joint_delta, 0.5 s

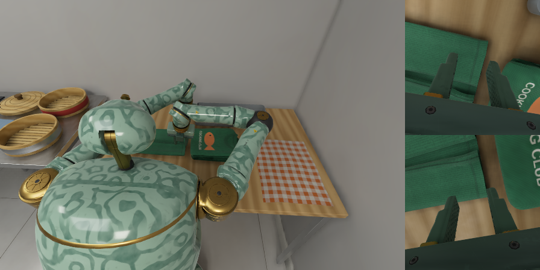R joints 123 34 -90 122 -121 102 -122, 489 -82 80, 22 10 -97, 1 -100 -10, 37. L joints 116 -21 -84 30 -141 124 6, 635 -76 78, 7 12 -99, -1 -99 -12, 37. Torso joints 137. Base. Camera -127 -208 700, 73 3 -68, 5 -100 1

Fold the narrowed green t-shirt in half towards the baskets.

R487502490504486488505500 L485502500512498489519500 B500500500
